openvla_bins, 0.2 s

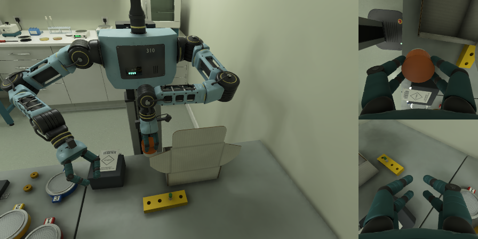R -283 187 581, 58 82 2, -62 46 -64, 19, tips 19 -18 131, 19 18 131, -19 18 131, -19 -18 131. L -123 97 757, -5 80 60, 32 58 -75, 45, tips 19 30 130, 19 -31 131, -19 -32 131, -19 32 131. Base. Camera 1469, 4 -80 -60

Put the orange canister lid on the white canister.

128 128 128 128 128 128 44 128 128 128 128 128 128 128 128 128 128 128 128 140 109 123 131 72 86 70 128 128 128 128 128 127 128 128 127 128 128 128 128 128 128
